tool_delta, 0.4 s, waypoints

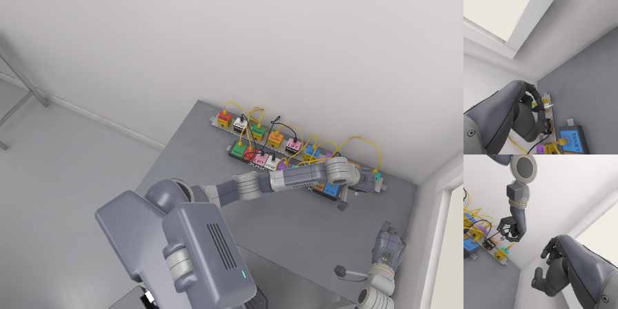R 439 993 261, 42 74 52, 22 -64 73, 11, tips 18 28 107, 17 65 108, 6 44 74, -10 40 66, -22 39 60. L 415 1065 448, 7 96 27, -99 3 14, 2, tips 17 -34 106, 21 -58 109, 6 -45 62, -10 -44 55, -22 -42 50. Base. Camera 1236, -3 87 49, 100 3 0

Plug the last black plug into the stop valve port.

R500500500500500500501t500499500i500500500m500500500r500500500l500500500 L422488511501464499498t503482490i502517488m500500501r500500501l500500500 B500500500
